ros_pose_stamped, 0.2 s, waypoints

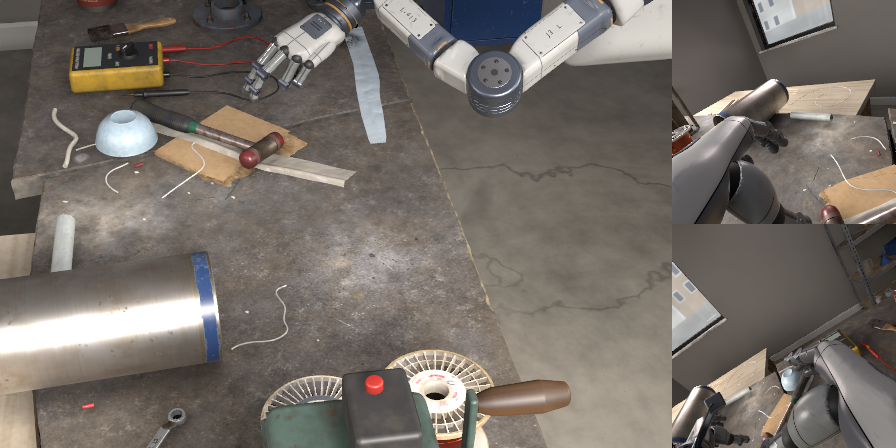R 475 -88 297, 43 85 -31, 89 -45 3, 96, tips 15 -12 123, 21 106 124, 4 106 125, -13 107 122, -28 104 102. L 610 154 160, 49 1 -87, -60 -72 -35, 80, tips 15 1 124, 24 -94 126, 6 -94 126, -10 -40 66, -21 -39 60. Camera 714 1622 1000, -11 -79 -60, -99 14 0
right_pose: {position: {x: 0.4750, y: -0.0881, z: 0.2971}, orientation: {x: -0.685, y: -0.432, z: -0.506, w: 0.299}}
right_gripper: {position: 0.0960}
right_thumb: {thumb_x: 0.0149, thumb_y: -0.0120, thumb_z: 0.1231}
right_index: {index_x: 0.0211, index_y: 0.1056, index_z: 0.1242}
right_middle: {middle_x: 0.0039, middle_y: 0.1063, middle_z: 0.1253}
right_ring: {ring_x: -0.0126, ring_y: 0.1067, ring_z: 0.1216}
right_little: {little_x: -0.0281, little_y: 0.1044, little_z: 0.1022}
left_pose: {position: {x: 0.6103, y: 0.1542, z: 0.1596}, orientation: {x: -0.897, y: 0.362, z: -0.232, w: 0.101}}
left_gripper: {position: 0.0802}
left_thumb: {thumb_x: 0.0147, thumb_y: 0.0010, thumb_z: 0.1245}
left_index: {index_x: 0.0238, index_y: -0.0940, index_z: 0.1256}
left_middle: {middle_x: 0.0063, middle_y: -0.0944, middle_z: 0.1258}
left_ring: {ring_x: -0.0097, ring_y: -0.0399, ring_z: 0.0663}
left_little: {little_x: -0.0214, little_y: -0.0386, little_z: 0.0597}

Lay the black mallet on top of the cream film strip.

finished: true
